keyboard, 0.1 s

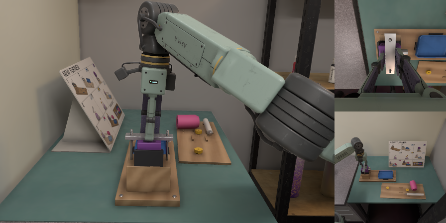R -32 235 672, -6 100 0, -2 0 100, 24. Base. Camera 392, 1 27 96, 100 -3 0

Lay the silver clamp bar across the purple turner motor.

> z13
